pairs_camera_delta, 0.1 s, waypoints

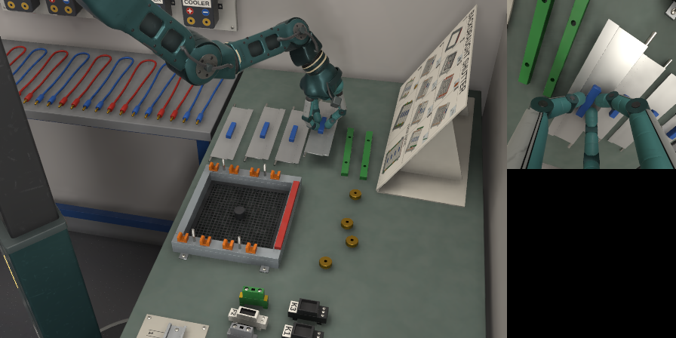R 160 -112 1588, 4 75 66, -97 -13 21, 15, tips 0 -19 152, 12 7 150, -12 7 150. Base. Camera 1022, -4 -75 -66

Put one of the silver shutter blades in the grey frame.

position x=-10 y=-16 z=-38 rotation rx=-0.1 ry=-0.1 rz=+0.1 grip=-14 thumb thumb_x=+0 thumb_y=+7 thumb_z=-3 index index_x=-4 index_y=-2 index_z=-2 middle middle_x=+4 middle_y=-2 middle_z=-2 | base forward=+0 left=+0 turn_left=+0.0
